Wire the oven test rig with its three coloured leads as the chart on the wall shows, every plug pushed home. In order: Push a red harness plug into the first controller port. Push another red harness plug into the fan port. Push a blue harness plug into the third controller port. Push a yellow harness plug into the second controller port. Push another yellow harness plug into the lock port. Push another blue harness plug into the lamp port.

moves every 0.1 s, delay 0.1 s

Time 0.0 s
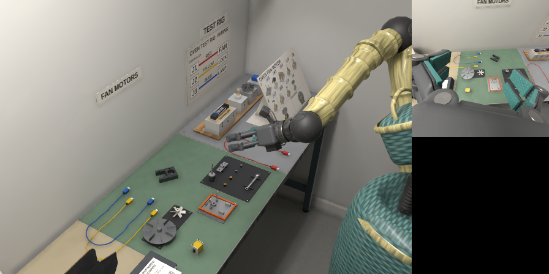C536 R525705522429553547567527569112e650642576

hold
R500497500
R500491500e500491500
R500483500e499482500
R500477499e500477500
R500474499e502477499
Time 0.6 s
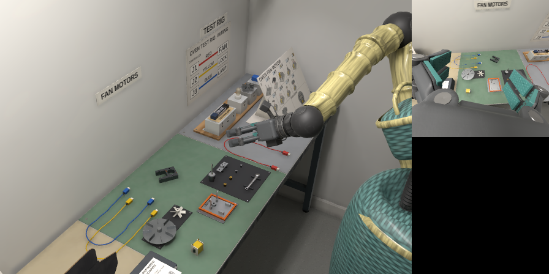C536 R525699522429553547567527569112e650638576

R500475500e501478499
R500477500e500479500
R500480500e499480500
R499479499e500479500
R500482499e499480500
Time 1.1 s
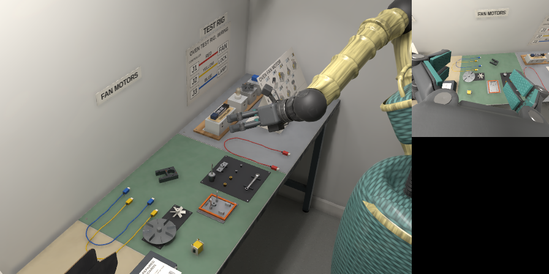C536 R525687522429553547567527569112e650626576

R500488500e497482500
hold
hold
hold
hold
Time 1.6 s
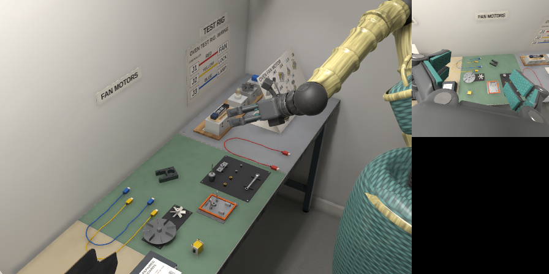C536 R525683522429553547567527569112e649620576

hold
B502500499
B510500493
B522500485
B534499476
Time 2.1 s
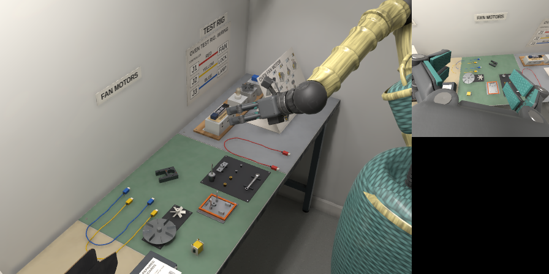C536 R525682525430553548568527568112e649620577

B544499469
B553498465
B559498460
R500500501 B562498459
B562498459
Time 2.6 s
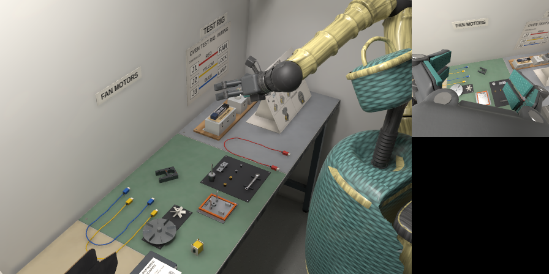C536 R517682566438553558577527558112e648620599

B557498461
B551498465
B543499472
B532499480
B520500487
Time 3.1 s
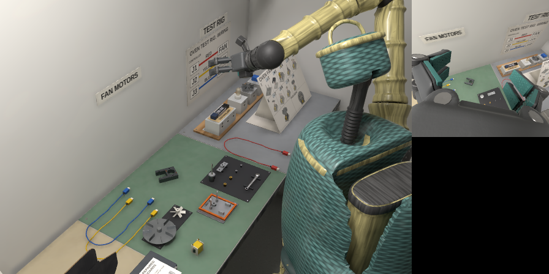C536 R515683598445553564583528549112e649620614

B508500498
B501500512
B499500529
R497501499 B499500546
B499500558
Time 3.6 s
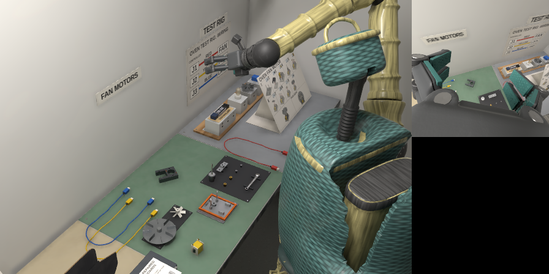C536 R509682596442553562581528552112e645620619

R497500499 B500500562
B500500560
B500500552
R501500501 B500500538
B500500520
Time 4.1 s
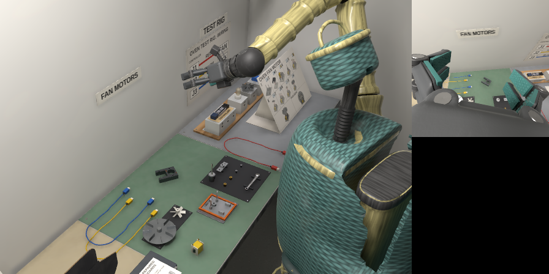C536 R490682573430553548568527568112e617619625

hold
R502499501
hold
hold
hold
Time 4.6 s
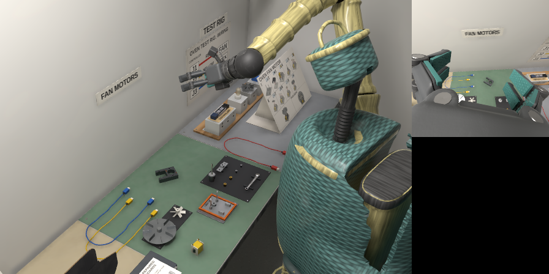C536 R489682572429553547566527570112e613620626

hold
hold
hold
hold
R500501500
R504508504
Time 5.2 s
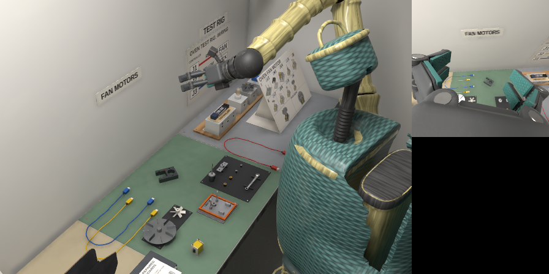C536 R489683572429553547566527570112e613620626

R508517508501499498500
R511530515503495492500
R511542520505490486492
R509548522506485482500
R507549522505483479475
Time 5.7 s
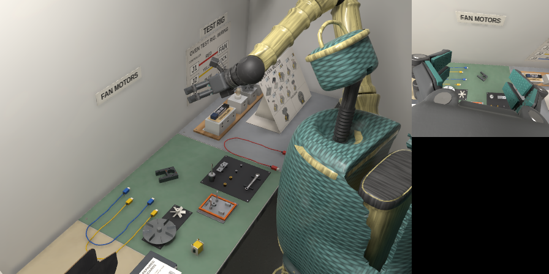C536 R494698579433560542561514578105e615624632

R506545521505481479500
R505542520505480480472
R505541520506478481500e500528527
R505540520507477482474e500529526
R505539520508476485500
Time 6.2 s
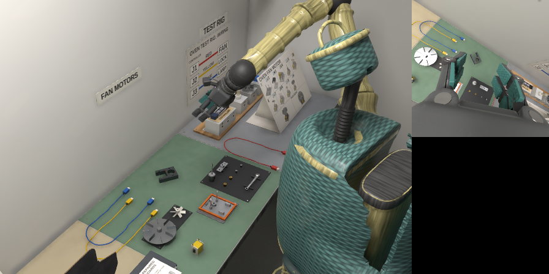C536 R497724591447581526522484596054e616642650

R506537519509475487482
R507536518511475488500
R508535519512475490497
R509535519513474491500
R512535518514474491500
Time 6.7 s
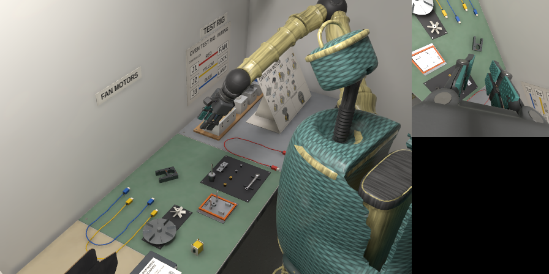C536 R501744602454587520471464589034e618653659

R514534518514474491500
R514532517514474491500
R516531516514474491500e507512509
R518531516514474491500
R520530516513474491500
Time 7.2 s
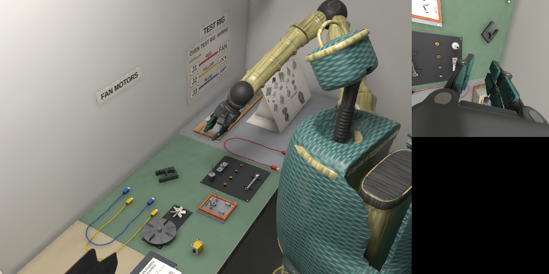C536 R508761611458588521431454556035e620659663

R522529515513474491500
R524528514512474490500
R526527513512474489500
R528526513510474488500e513503502
R531526512509473487500e514503502
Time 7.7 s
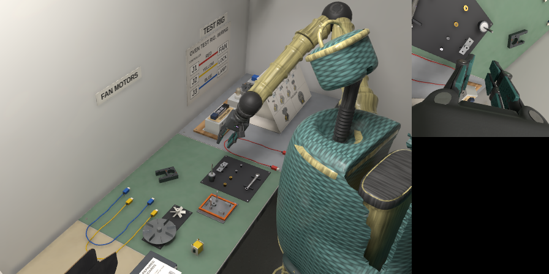C536 R522777619463590522408462504035e626662665

R533526511507473486500e514500501
R535525510505473485500
R537524509502474485500
R539523509500474485500
R542523508498473484500e517500499
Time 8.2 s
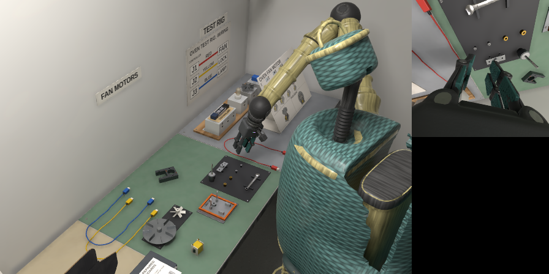C536 R541791625478596515412487454035e635662666

R544522507496474485500
R546523506494476486500
R545521504494479489500
R535518503496484492500
R523513501498490495500
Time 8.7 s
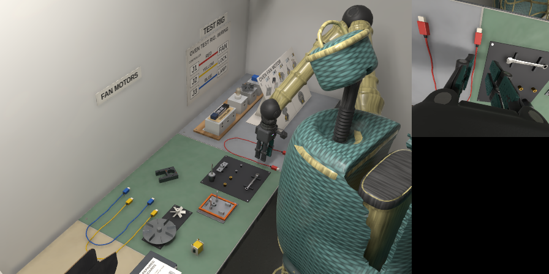C536 R565803629497600501440499420035e647665666

R511507500499495497500
hold
hold
hold
R502507498
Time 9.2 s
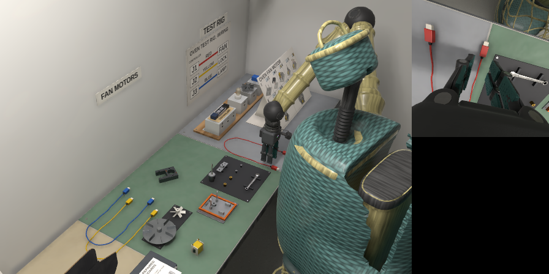C536 R569806629500600500445500416035e650667667

R504514496500499500500
R506519496
R506520496500499500500e495516508
R504516497e496513507
R501509498
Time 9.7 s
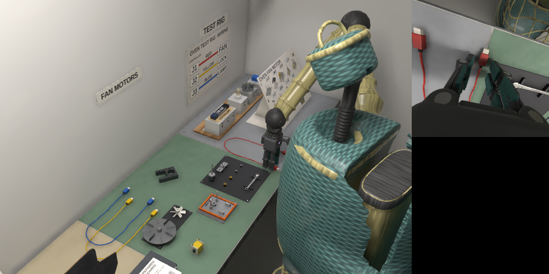C536 R572814627501600500446500416035e647672669

R499504499
hold
hold
R500499500500500501466
hold
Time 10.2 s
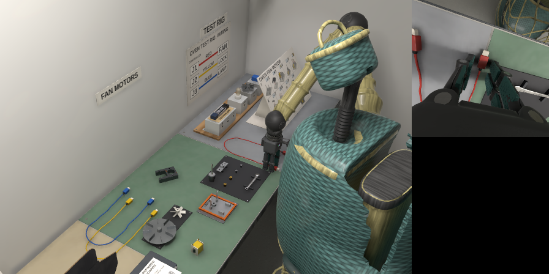C536 R572816627500600500446500416033e646674671

hold
hold
hold
hold
R498491502
R495482506500503500500
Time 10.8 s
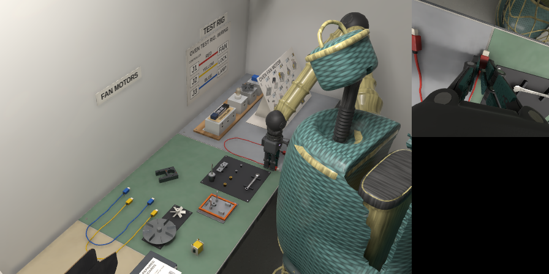C536 R572816627500600500446499416015e647674671

R491478510500513499500
R489479514500523499500
R487483516500529500500e507495496
R487487516500531500500e505498498
R488490517501531500500e501498499
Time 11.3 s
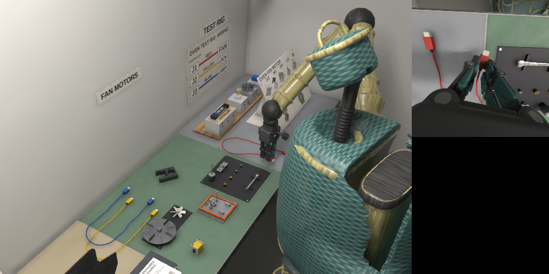C536 R567806633500600499423500436015e651669667

R488491516501531500500
R489493514500530500500
R489494514500530500500
R490496515500531500500
R490497515501531500500
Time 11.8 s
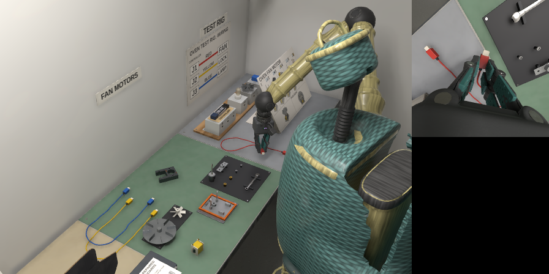C536 R561801642500600500401500489015e650667667

R490498514501531500500
R490498514500531501500
R491499514500530501500
R491500514500530500500
R490500514500531500500
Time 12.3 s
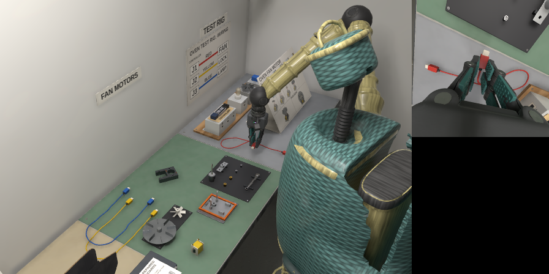C536 R556800650500600500411500546015e647666666

R490500514501531500500
R491501514501530500500
R491501514500531500500
R490501515500531500500
R490501515500531500500
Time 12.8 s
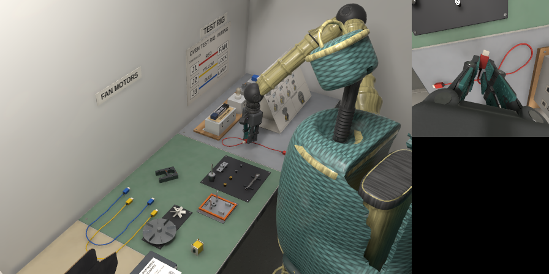C536 R550801658500600500452500588015e640664666

R490502515500531500500
R490502516501530500500
R489501518501530500500
R487501519500531501500
R487502519500530501500e481497498
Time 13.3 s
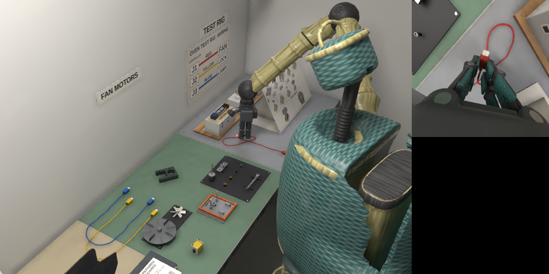C536 R545802667500600500509500600015e633662666

R488504520501527500500e480498498
R490504517501521500500e485501500
R494505513500515500500e490502501
R498502507500507500500
R499501502500502500500
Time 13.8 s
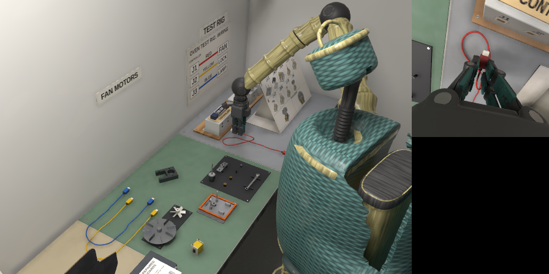C536 R539804677500600500552500586015e625663666

hold
hold
hold
hold
R493500503
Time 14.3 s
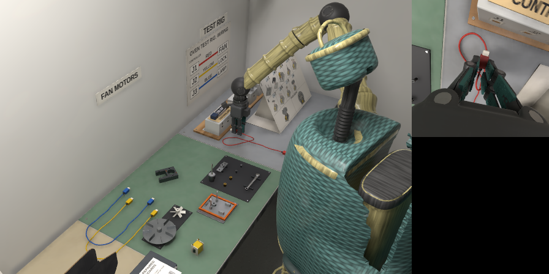C536 R539805678500600500553500585015e624663666

R486500508
R484500510
R485500509
R491500505
R497500501501501501500
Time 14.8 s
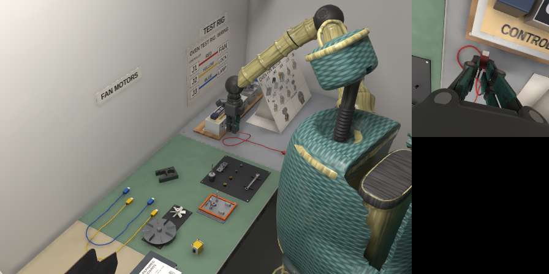C536 R532805682500600500553500585015e620665667

hold
R500499500500500500500
hold
hold
hold
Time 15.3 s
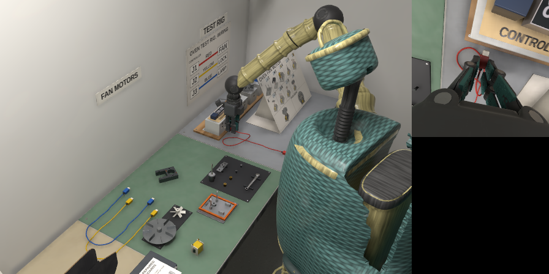C536 R532805682500600500554500584015e619666667

R497499501
R493499503
R493499504
R495500503
R496499502
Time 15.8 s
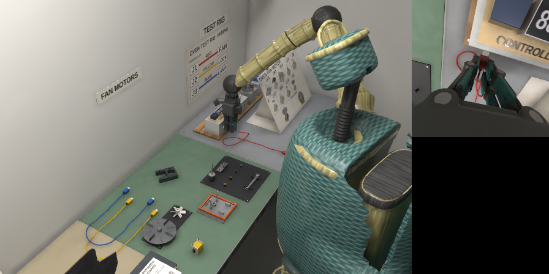C536 R529805684500600500554500584015e618667667

R496499501
R495500502
R495499503
R494499503
R493500504
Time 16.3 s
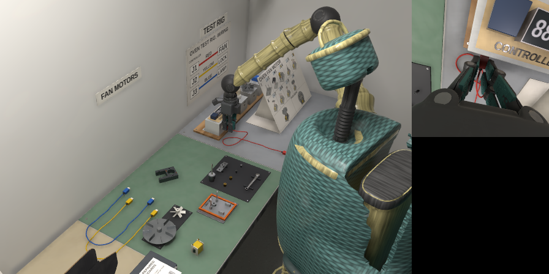C536 R528805684501600499553500585015e616668667

R491500505
R490500506
hold
hold
R497500502
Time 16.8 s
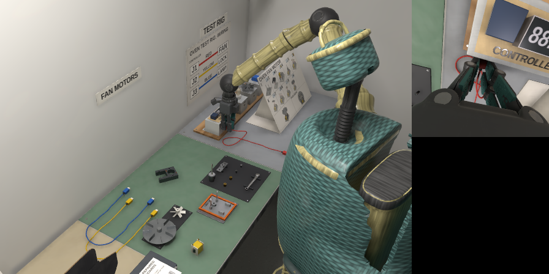C536 R527805685501600499554500584015e615668668

R500500500501500501519
R501500499
hold
hold
hold
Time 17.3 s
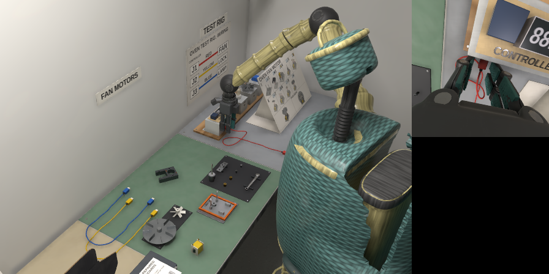C536 R527805685500600500553500585034e616668667

R501499500
R500499500
hold
hold
R504492496500499500500
R510484493500497500500
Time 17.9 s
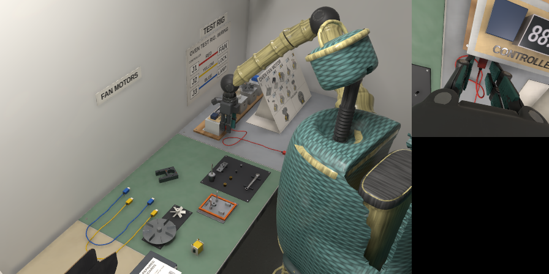C536 R527805685500600500553500585034e616668667

R518481490502487502500
R522484488504477503500
R523488487506472503500e532488494
R522492488507470503500e530489493
R520495488508469502500e528492495
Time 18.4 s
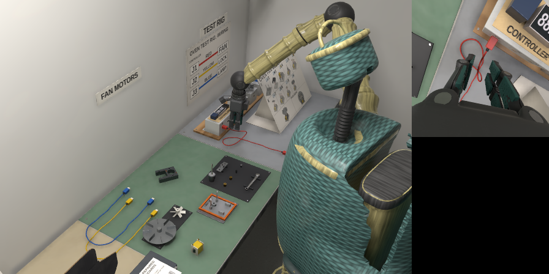C536 R537797680495600505526496596034e630661665

R519496488508470501500
R519498490508470500500
R518500490508470499500
R518501490507470497500
R517501490506470496500
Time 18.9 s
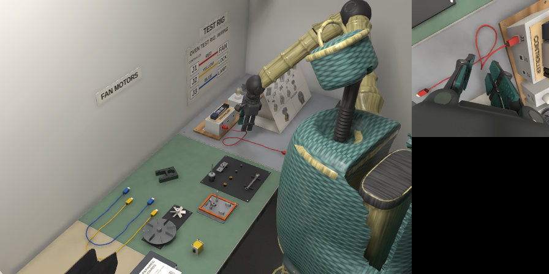C536 R547795674487598515470481593034e644658663

R517502491506470496500
R517502492506470495500
R517503491505470495500
R516503491505470495500
R517504491506470494500
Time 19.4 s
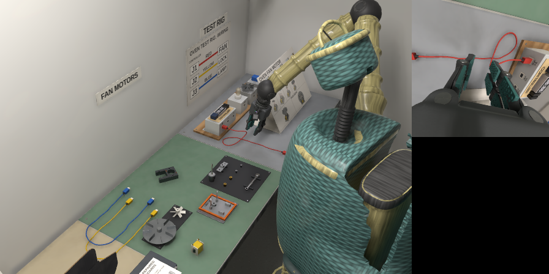C536 R557796669484597518422477558034e653657661

R516504491505470494500
R516503491505470494500
R517503491505470494500
R518503491504470494500
R518504490503470494500
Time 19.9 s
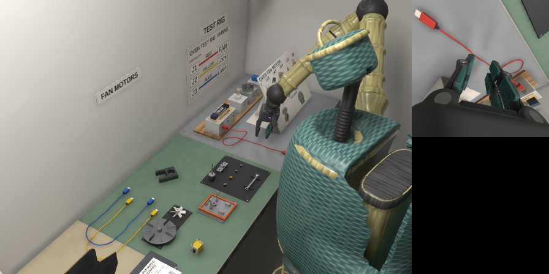C536 R566798665484597519402483503034e657654658

R518504490503470494500
R519504490502470494500e500489492
R520504489502470495500e501489491
R521505488502470496500e498487490
R523505488502470496500e498488490
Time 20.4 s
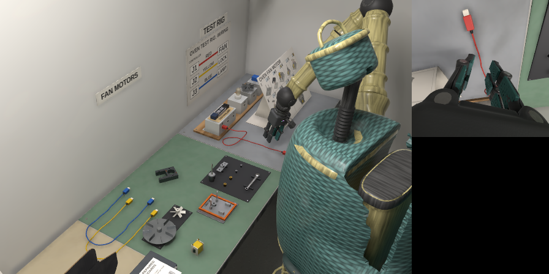C536 R577801659483597515415493449034e658648653

R523505488502473497500e500490492
R520508489502479498500e503497497
R514508493502487498500e505503501
R507506496501494499500e502503501
Re499500500
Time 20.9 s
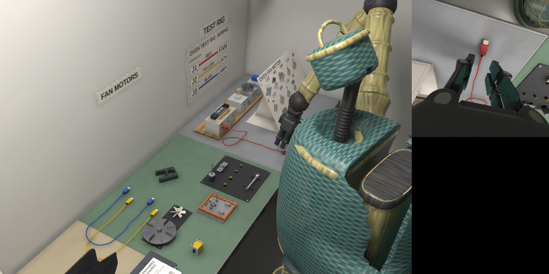C536 R588805654482598511445500416034e660645650

hold
R500499499
R500501500
R500507500e503509507
R501513499e507518512
